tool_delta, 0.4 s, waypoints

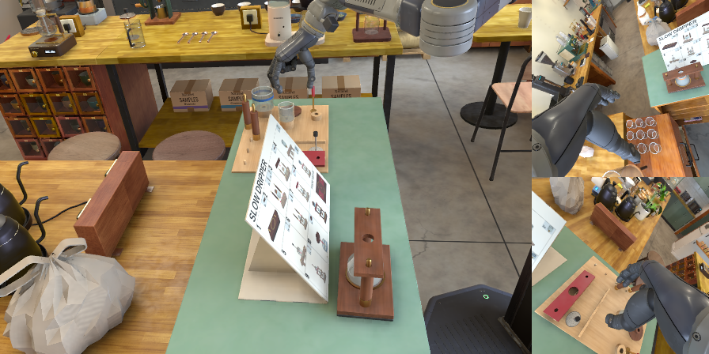R 32 493 1042, 4 100 -1, -100 4 -3, 60, tips 15 9 124, 23 84 125, 7 84 125, -10 40 66, -22 39 60. L 382 264 394, 0 100 0, 97 0 24, 96, tips 15 12 123, 21 -106 124, 4 -106 125, -13 -107 122, -28 -104 102. Base. Camera 1613, -5 60 80, 100 8 0

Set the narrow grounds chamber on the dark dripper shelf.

R392520546496498495500t500500500i500500500m500500500r500501499l500500500 L501500500500500500500 B500500500
